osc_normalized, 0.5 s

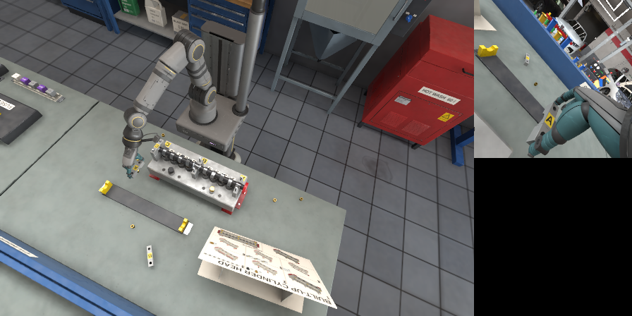R 492 -68 151, 1 -1 -100, 100 4 1, 51, tips 13 -6 105, 13 79 106, 6 37 53. Base. Camera 719 383 990, -47 -11 -87, -41 91 10

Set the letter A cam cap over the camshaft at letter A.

[-0.123, 0.718, 0.233, 0.000, 0.008, -0.011, 0.11, 0.000, 0.000, 0.000, 0.000, 0.000, 0.000, 0.000, 0.000, 0.000, 0.000, 0.000, 0.000]
